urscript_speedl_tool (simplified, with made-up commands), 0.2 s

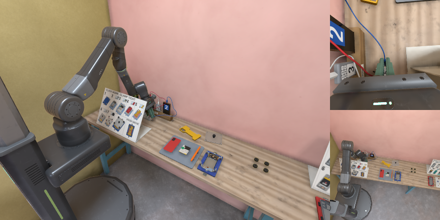R -79 662 993, 34 91 -22, -52 -1 -86, 6. Base. Camera 711, 1 52 85, 100 -2 0

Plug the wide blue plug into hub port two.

speedl(in_tool([-0.002, 0.001, 0.007, -0.02, 0.02, 0.07]), a=5)
rq_move(238)
set_base([0.000, 0.000, 0.00])
